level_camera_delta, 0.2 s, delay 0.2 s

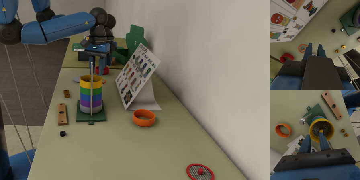R -137 311 919, 0 100 0, -97 0 24, 31. L -124 354 1185, 0 100 0, -66 0 -75, 22. Base. Camera 513, 4 38 92, 100 -9 0

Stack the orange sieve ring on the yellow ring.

R580519474500480500500 L501500500 B500500500
